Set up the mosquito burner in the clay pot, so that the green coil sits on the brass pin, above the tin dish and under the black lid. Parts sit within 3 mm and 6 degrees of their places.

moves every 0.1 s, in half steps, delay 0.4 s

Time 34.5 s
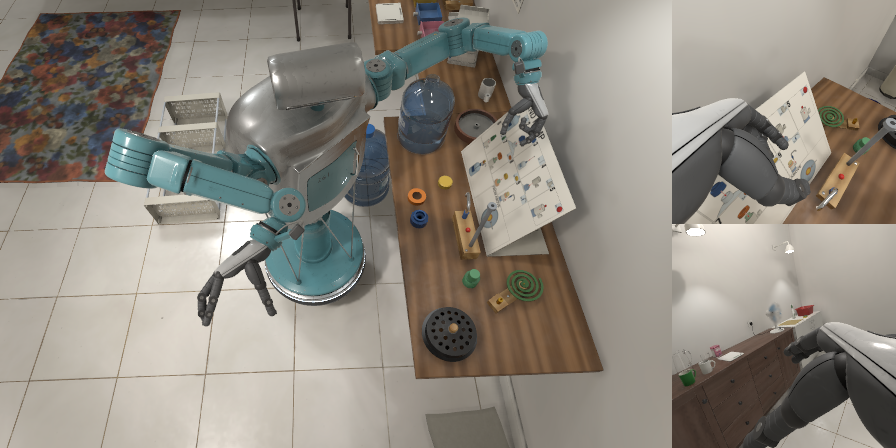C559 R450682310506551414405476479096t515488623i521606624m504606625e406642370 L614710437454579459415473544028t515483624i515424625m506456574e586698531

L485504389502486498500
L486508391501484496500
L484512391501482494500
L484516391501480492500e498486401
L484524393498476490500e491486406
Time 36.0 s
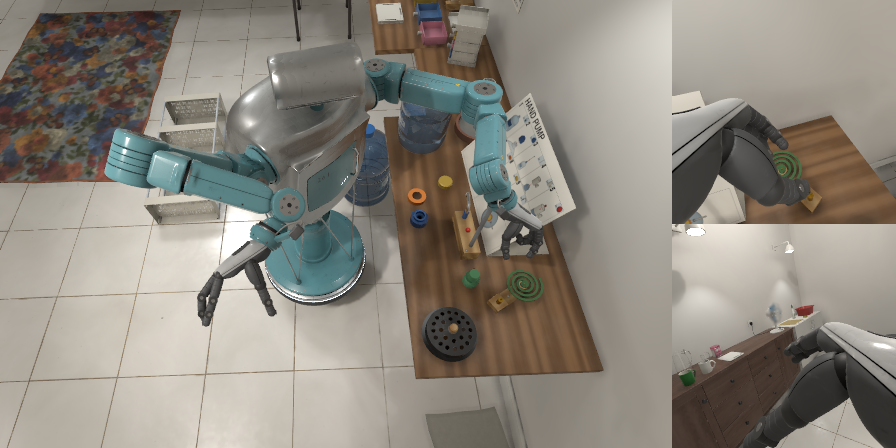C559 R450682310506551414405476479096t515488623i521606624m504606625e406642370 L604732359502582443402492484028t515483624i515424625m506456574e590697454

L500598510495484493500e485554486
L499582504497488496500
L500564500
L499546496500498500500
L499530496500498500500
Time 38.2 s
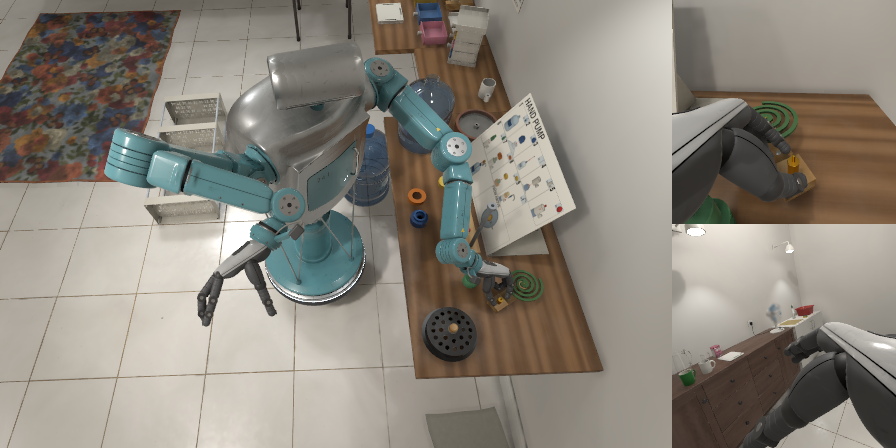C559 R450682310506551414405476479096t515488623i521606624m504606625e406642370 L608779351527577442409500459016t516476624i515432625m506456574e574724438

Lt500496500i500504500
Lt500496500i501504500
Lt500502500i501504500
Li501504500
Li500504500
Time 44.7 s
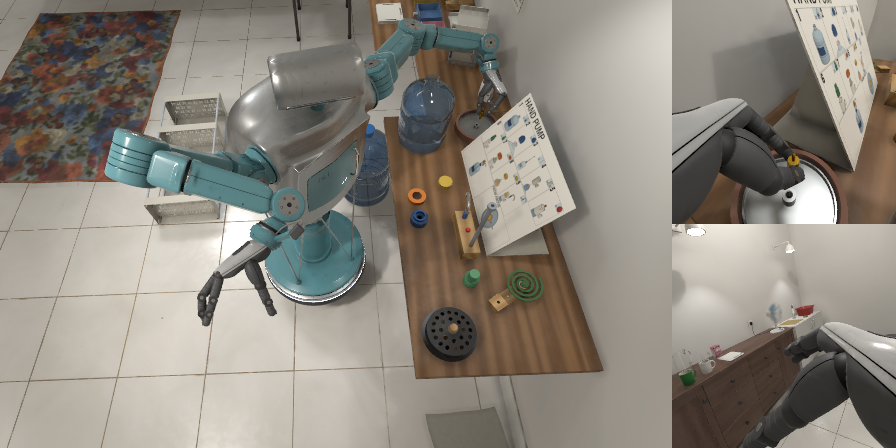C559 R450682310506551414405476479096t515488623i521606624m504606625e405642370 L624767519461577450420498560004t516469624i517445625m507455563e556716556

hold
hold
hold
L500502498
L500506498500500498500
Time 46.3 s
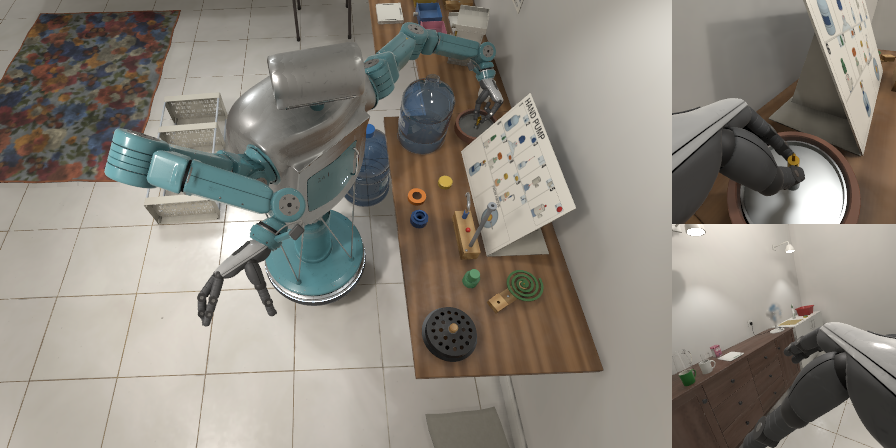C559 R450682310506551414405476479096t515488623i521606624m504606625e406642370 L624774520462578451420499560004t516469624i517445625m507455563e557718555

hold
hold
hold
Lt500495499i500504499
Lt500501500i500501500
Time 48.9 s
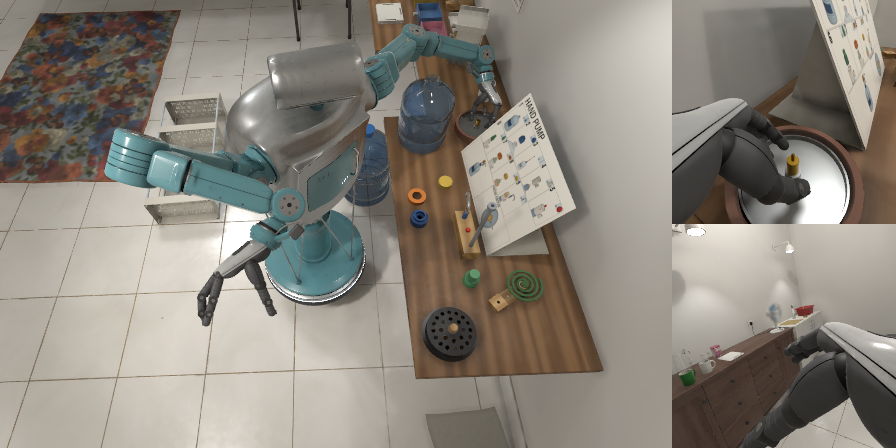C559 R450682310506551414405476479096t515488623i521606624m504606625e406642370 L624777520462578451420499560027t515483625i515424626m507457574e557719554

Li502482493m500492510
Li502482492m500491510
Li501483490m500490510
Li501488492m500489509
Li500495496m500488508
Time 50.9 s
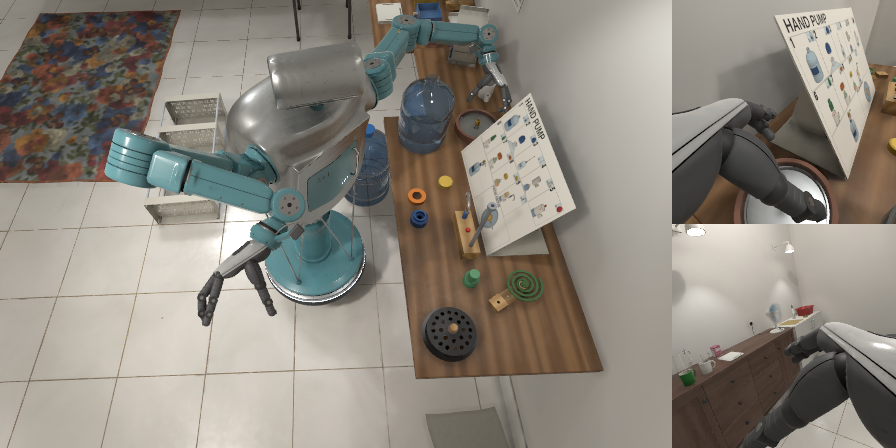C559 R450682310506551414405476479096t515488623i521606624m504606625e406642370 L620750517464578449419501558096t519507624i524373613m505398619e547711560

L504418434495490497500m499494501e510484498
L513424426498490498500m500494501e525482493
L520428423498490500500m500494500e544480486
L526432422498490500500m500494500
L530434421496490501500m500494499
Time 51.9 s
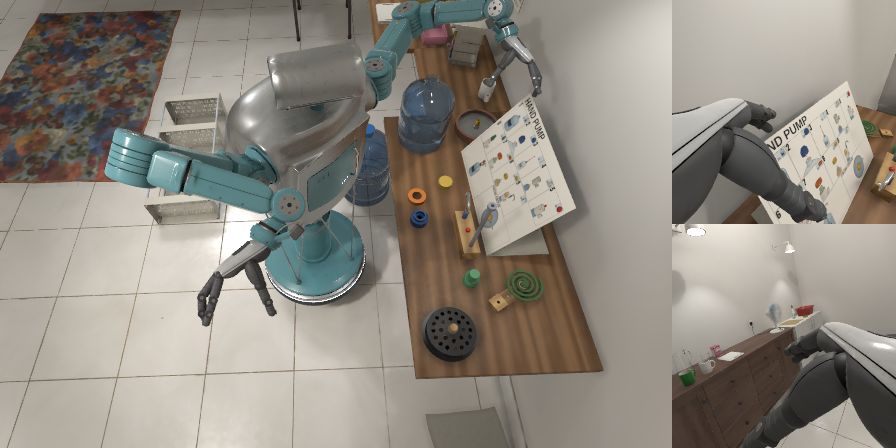C559 R450682310506551414405476479096t515488623i521606624m504606625e406642370 L623707484476577442411505544096t519507624i524373613m504378622e558700556

L529436424501492504500
L524436430501494504500
L518444442500496502500
L512452453500496500500
L506462468e523484461
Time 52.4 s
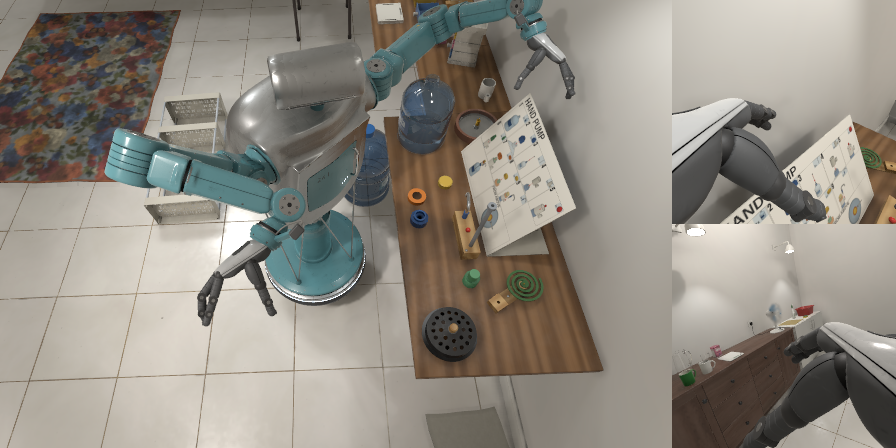C559 R450682310506551414405476479096t515488623i521606624m504606625e406642370 L631692464477577440407502538096t519506624i524373613m504375621e575697543

L504474479e514486475
L502488489e506492489
L501498496e504498497
Le500500502
hold
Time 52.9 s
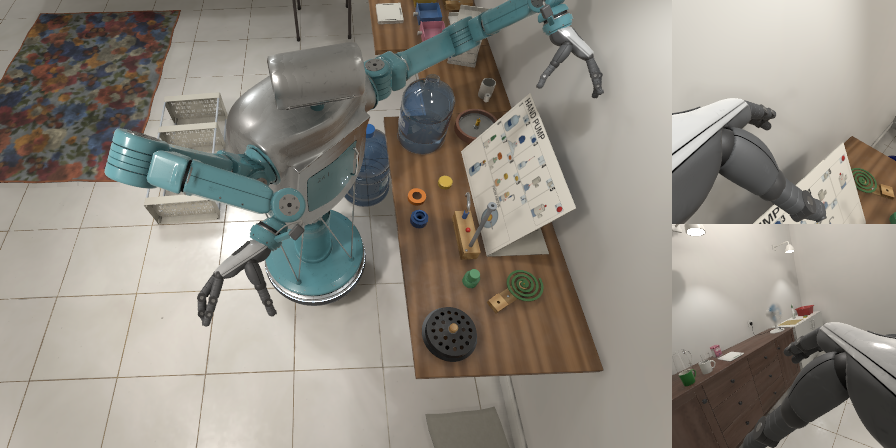C559 R450682310506551414405476479096t515488623i521606624m504606625e406642370 L636678450478577439406500534096t519506624i524373613m504375621e589694525

B500499499
B500492493
B501478482
B501463469
B501451458
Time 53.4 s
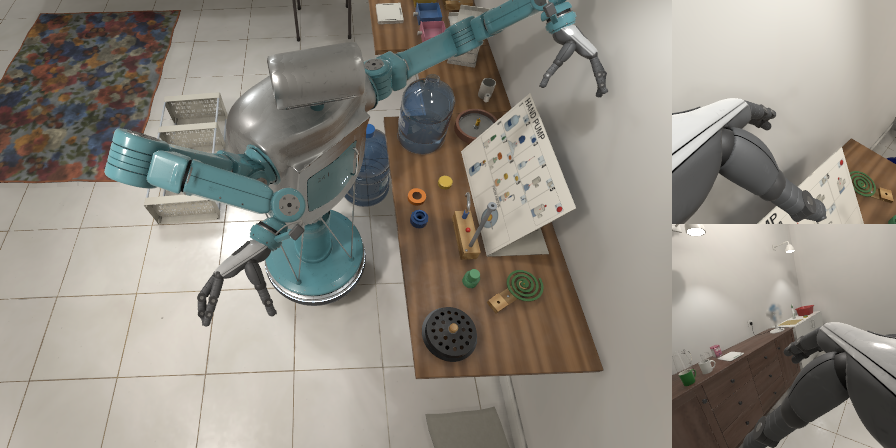C559 R450682310506551414405476479096t515488623i521606624m504606625e406642370 L636676448478577439406500534096t519506624i524372612m504375621e590693523

B501444452
B501443452
B501447455
B501455462
B500468472
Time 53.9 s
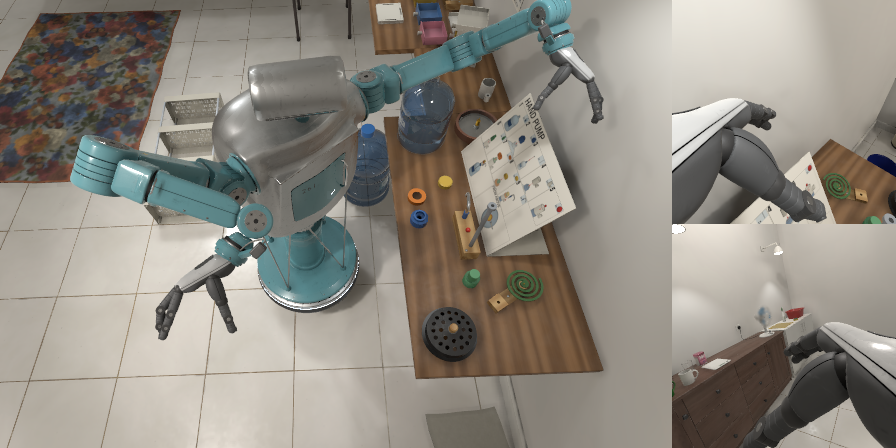C559 R426682302498551414404476487096t515488623i521606624m504606625e388642365 L624676423473576441409500542096t519506624i524372612m504375621e584693502

B500483484
hold
hold
hold
hold
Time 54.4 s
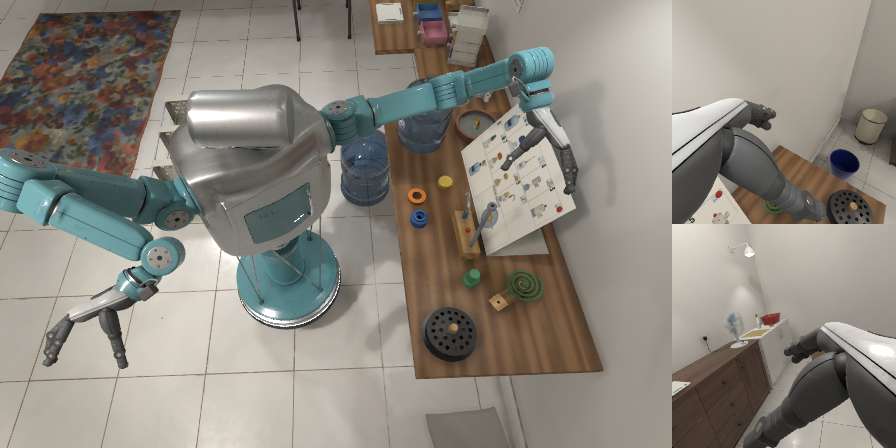C559 R382682290486552416403477502096t515488623i521606624m504606625e354642360 L596676380465577447417500556096t519506624i524372612m504375621e570693464

hold
hold
hold
L502518498500492500500
L505538493500484498500
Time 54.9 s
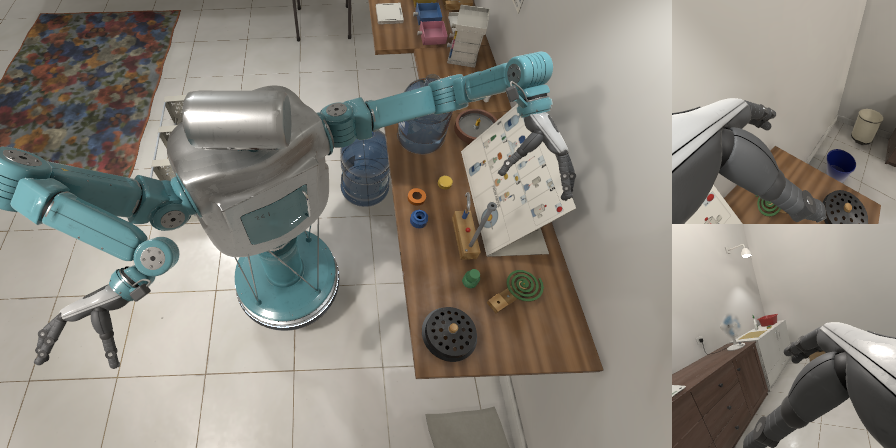C559 R380682291485551416403476503096t515488623i521606624m504606625e353642360 L595676378464577447417500556096t519506624i524372612m504375621e569693463

L508552488500476498500
L509558484502470498500
L508562478502464498500
L507564472502462498500
L509564470502462498500
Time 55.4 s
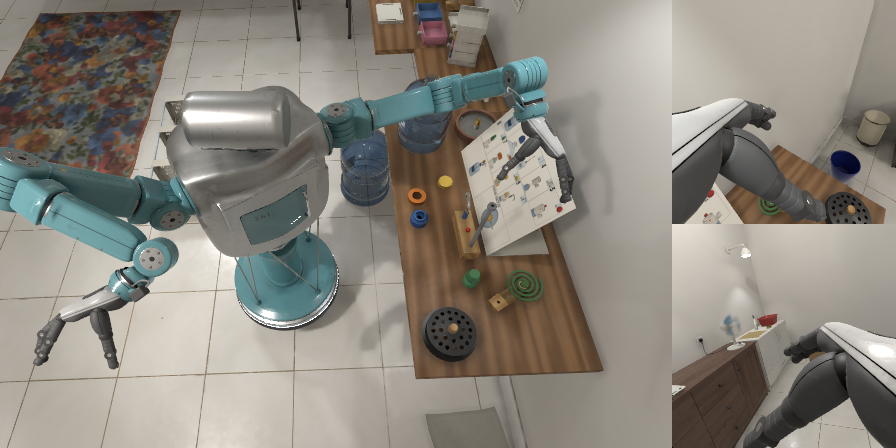C559 R380682291484551416403476503096t515488623i521606624m504606625e353642360 L596681377469577444413501550096t519506624i524372612m504375621e568695467

L510566468504462497500
L512570467503462495500
L514574465501462496500
L516576466501462496500
L516578466501462496500
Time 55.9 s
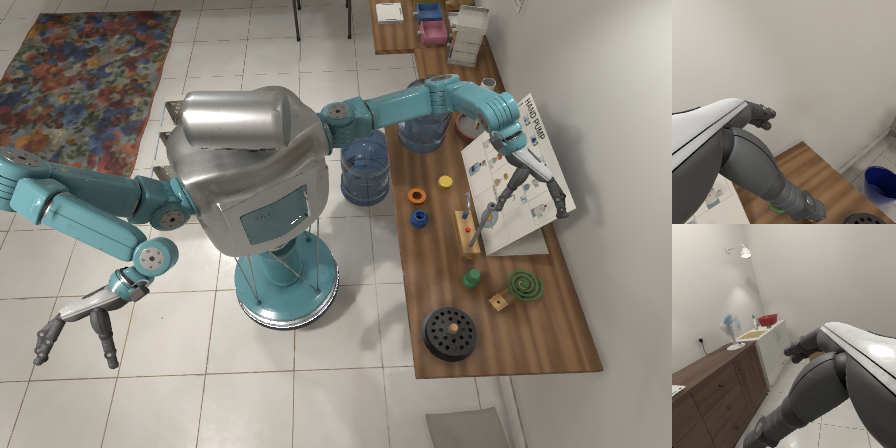C559 R380682291484551416403476503096t515488623i521606624m504606625e353642360 L599696371488578439402502522096t519506624i524372612m504375621e568698468

L518584468501462496500e508520446
L519588472501462496500
L520590478501462494500
L519594484499462494500
L521596492499462494500
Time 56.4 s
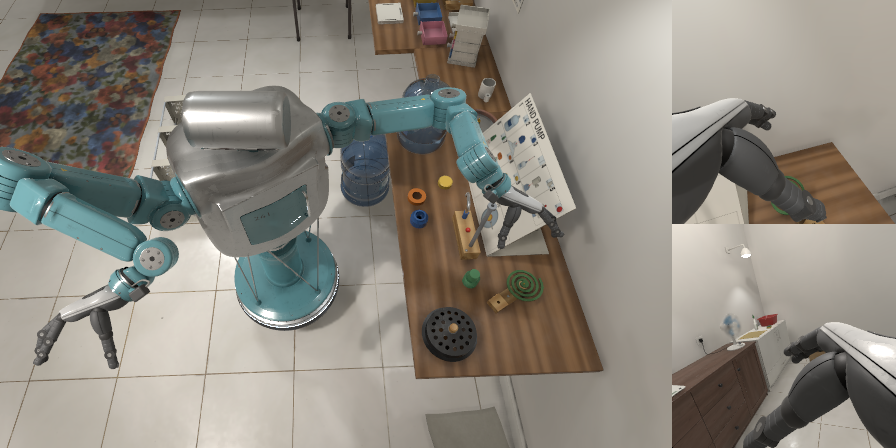C559 R380682291484551416403476503096t515488623i521606624m504606625e353642360 L604716362512579440401506487096t519506624i524372612m504375621e570703458

L520598500499462496500e492538449
L520598510499462496500e490536457
L518592519499464496500e489538463
L514582522499468496500e489536472
L510568519500474498500
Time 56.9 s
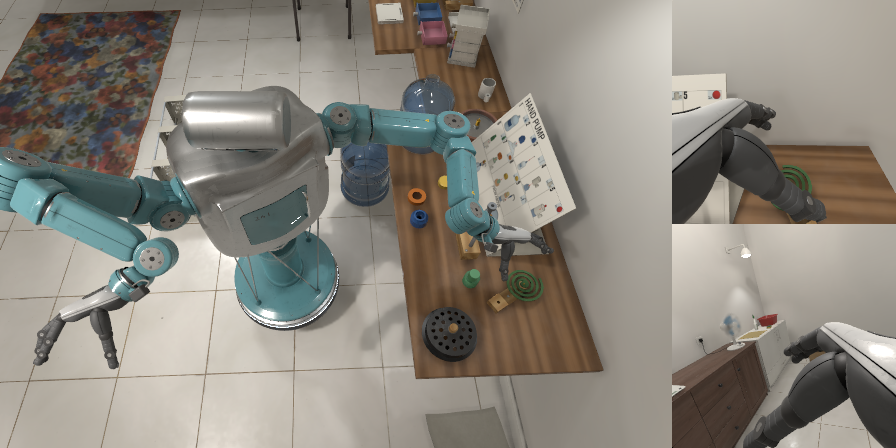C559 R380682291484551416403476503096t515488623i521606624m504606625e353642360 L610741357536578449412510454096t519506624i524372612m504375621e571712443

L506550513500482498500
L503536507500488500500
L502518502
L502504500500496500500
hold
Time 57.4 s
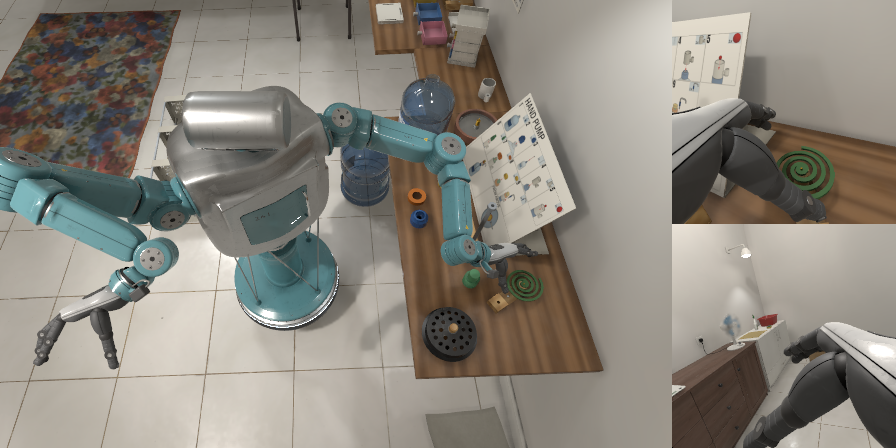C559 R380682291484551416403476503096t515488623i521606624m504606625e353642360 L615765362552576462431512429096t519506624i524372612m504375621e567722433

hold
L509510492t501504499i501498498
L519522484502502500500
L525532479
L527534481t501503499i500498498
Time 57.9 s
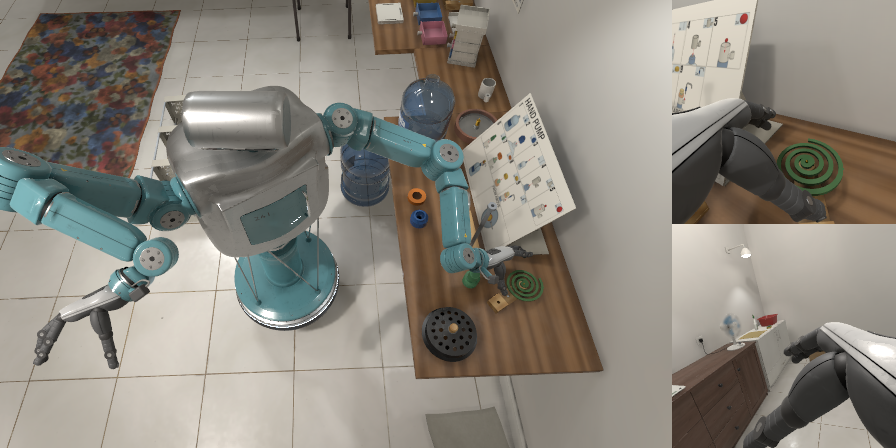C559 R380682291484551416403476503096t515488623i521606624m504606625e353642360 L616768363554576465435512425096t519506624i524372612m504375621e567724431

L525534483t500503499i500498499
L524530485t500503499
L518524488t501503500
L513516492i500498499
L506508497t499501500
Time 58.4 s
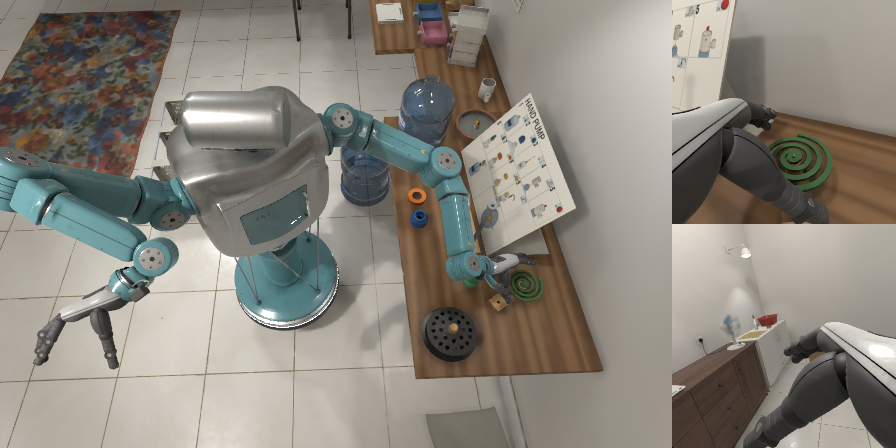C559 R380682291484551416403476503096t515488623i521606624m504606625e353642360 L621774359554577465434513426096t520510623i524373613m504375621e565726426

Lt497499500i500498498
Lt497498501i500498499
L500500500
Lt499501500m500505502
Lt498495501i500499499
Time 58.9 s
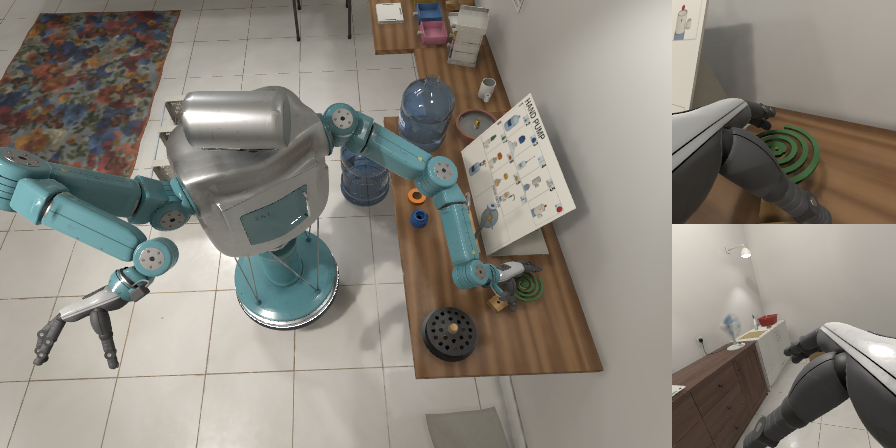C559 R380682291484551416403476503096t515488623i521606624m504606625e353642360 L625780357554576465434513426096t521514623i524371612m504375621e562729421

Lt496490503m499505502
Lt495491502m499505502
Lt499492502m497505502
Lt499492501m498505502
Lt500493501m499505501
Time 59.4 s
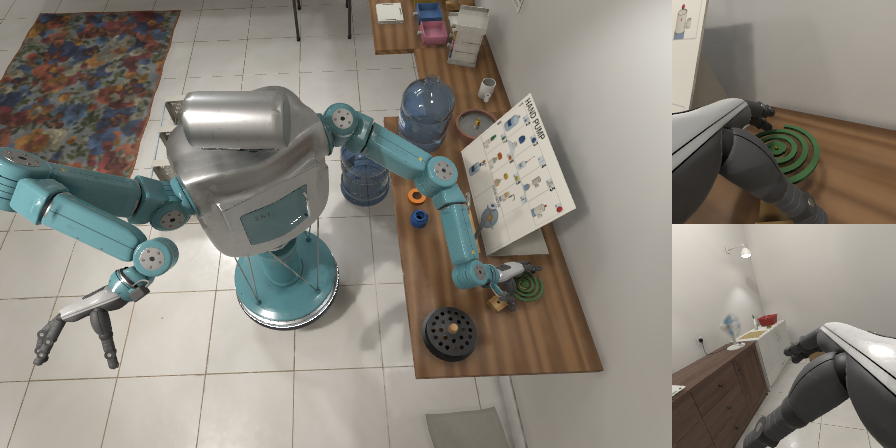C559 R380682291484551416403476503096t515488623i521606624m504606625e353642360 L625780357554576465434513426096t517510624i525370610m504379623e562729421

Lt500492501m500505501
Lt501493501m500505501
Lt501493501m500505501
Lt501493501m500505501
Lt501493501m500505501
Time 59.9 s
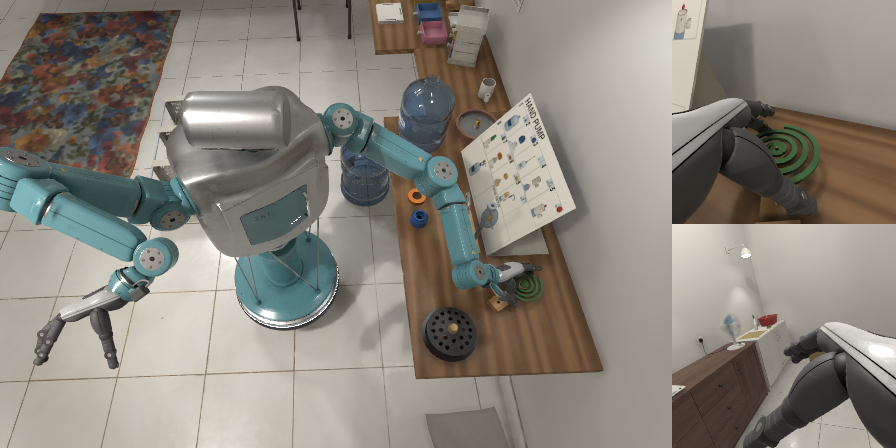C559 R380682291484551416403476503096t515488623i521606624m504606625e353642360 L625780357554576465434513426096t513498626i525369610m501386625e562729421

Lt500492500m500505501
Lt499492500
Lt498492500
Lt498493500
Lt498493500
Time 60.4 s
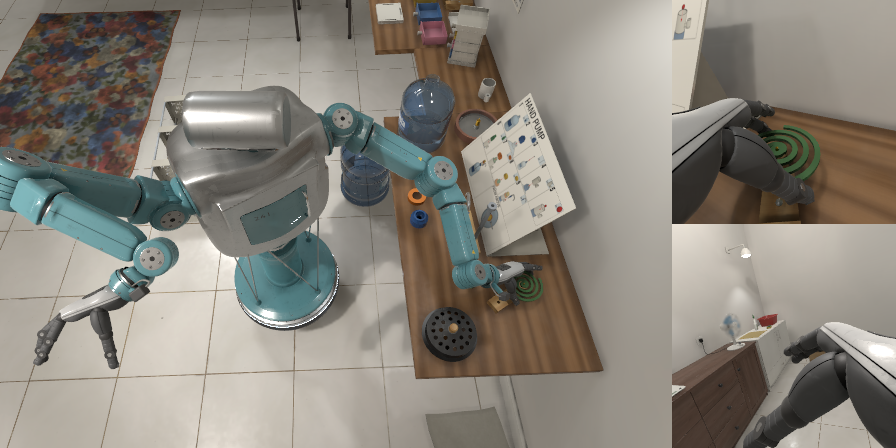C559 R380682291484551416403476503096t515488623i521606624m504606625e353642360 L625780357554576465434513426095t515489628i525369610m501389626e562729421

hold
hold
L500496500
L500490500
L500480500
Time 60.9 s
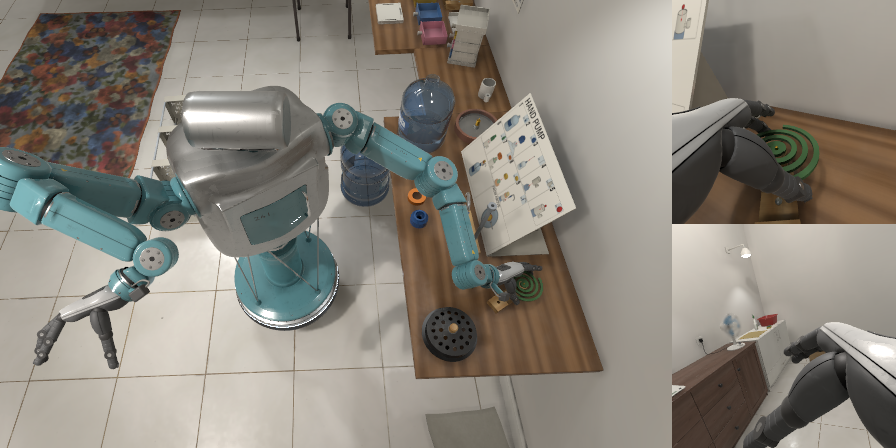C559 R380682291484551416403476503096t515488623i521606624m504606625e353642360 L625780356554576465434513426093t513487628i525369610m501388625e562729421

L500470498e509480504
L490456492500506500500
L476444482500512500500
L460432473500520500500
L453420464500524500500
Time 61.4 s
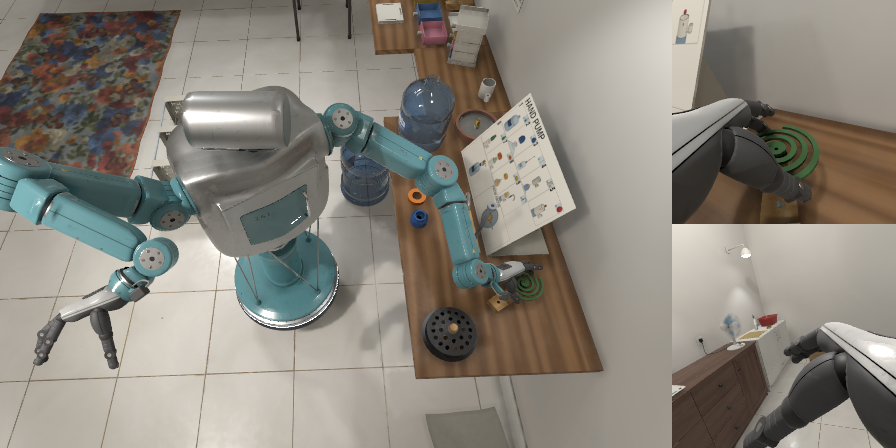C559 R380682291484551416403476503096t515488623i521606624m504606625e353642360 L625777356554576465434513426093t513487628i525369610m501387625e563726422

L448414461500528500500
L448414461500532500500e513462514
L450412462500534500500e513458514
L453410464500536500500
L453408466500538500500
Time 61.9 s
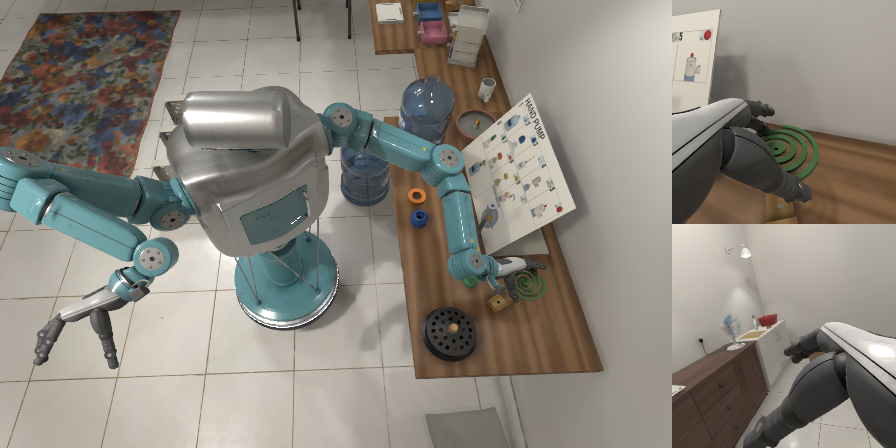C559 R380682291484551416403476503096t515488623i521606624m504606625e353642360 L617762351549576458425513435093t513487628i525369610m501387625e566721426

L455406468500538500500
L456406470500538500500
L458406469500538500500e503460507
L458406469500536498500e502458502
L458406469500536498500
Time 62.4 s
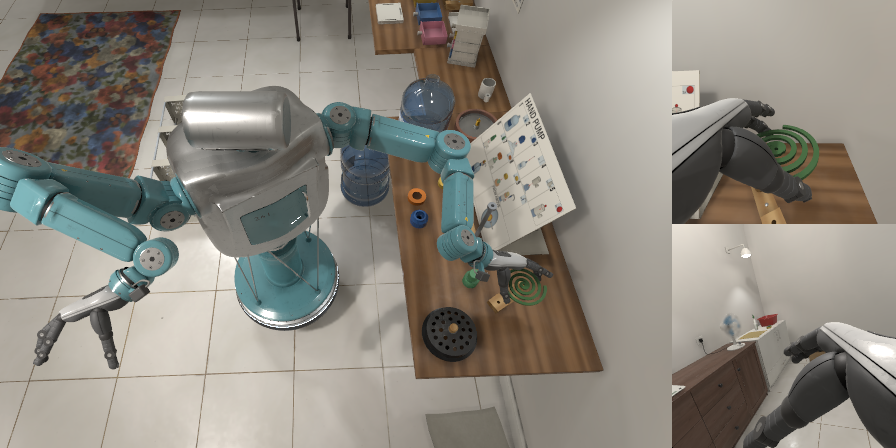C559 R380682291484551416403476503096t515488623i521606624m504606625e353642360 L603738340534576445409513462093t513487628i525369610m501387625e569711429

L455412468500534500500
L455414466500528500500
L460426471500520500500
L467440474498514500500
L476456480498508500500
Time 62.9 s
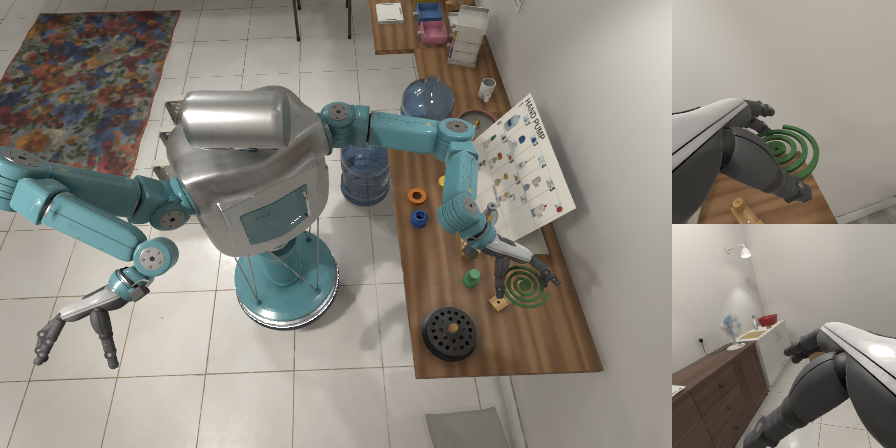C559 R380682291484551416403476503096t515488623i521606624m504606625e353642360 L590710331512576436401515498093t513487628i525369610m501387625e570700429

L483470487500504500500e493480485
L491484494500502500500
hold
L500500500
hold
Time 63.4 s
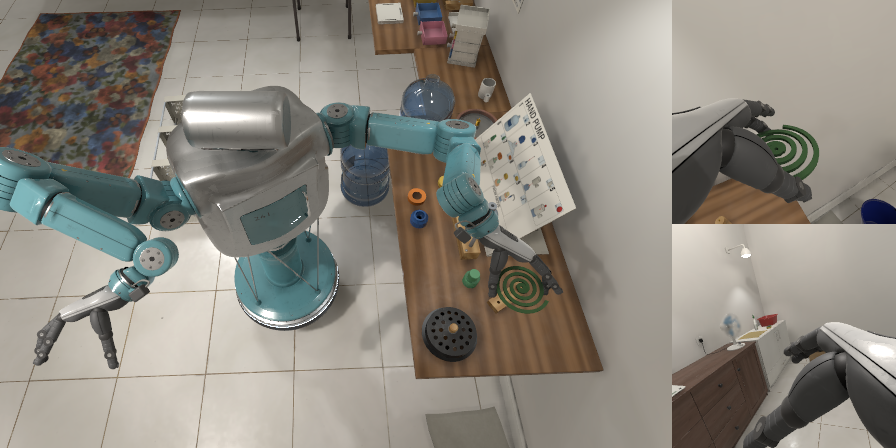C559 R380682291484551416403476503096t515488623i521606624m504606625e353642360 L580694324503576435402514513093t513487628i525369610m501387625e567694423

B500501500
B498507503
B493517508
B488530513
B483542517
B480550521
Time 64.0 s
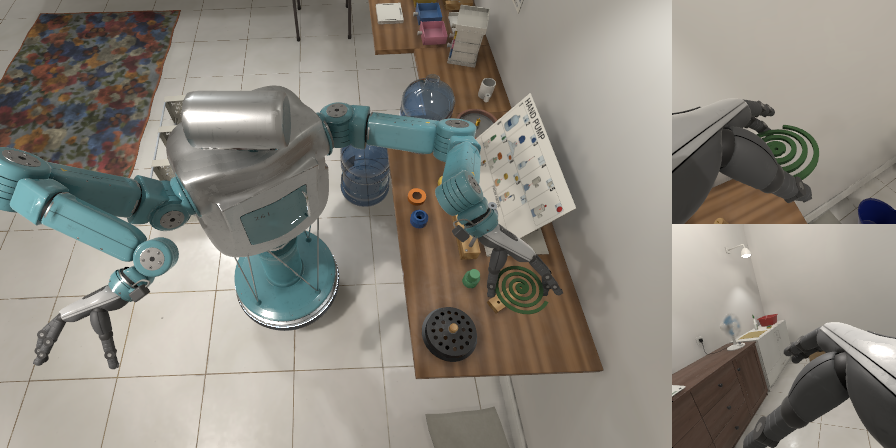C559 R381682291485551416403476503096t515488623i521606624m504606625e354642360 L580693324503576435402515513093t513487628i525369610m501387625e568693424

B478554523
B477555524
B478553522
B481547520
B484539517
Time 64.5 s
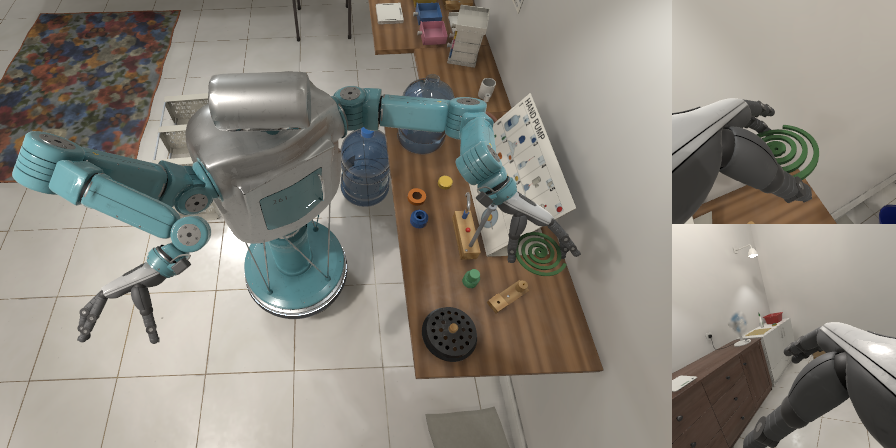C559 R403682306490551415403476497096t515488623i521606624m504606625e374642375 L600693351507576435401514507093t513487628i525369610m501387625e583693453

B489528512
B494514506
hold
hold
hold
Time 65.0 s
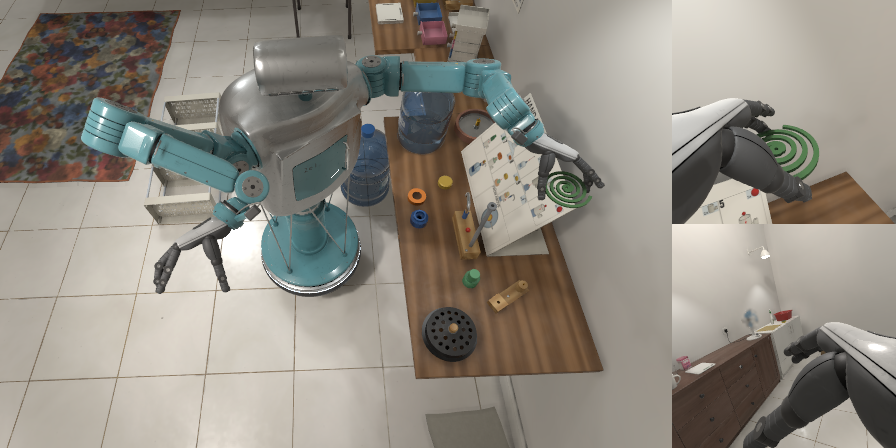C559 R428682326496551414403476490096t515488623i521606624m504606625e391642390 L621693385511576436401514500093t513487628i525369610m501387625e595693481

hold
hold
hold
hold
hold
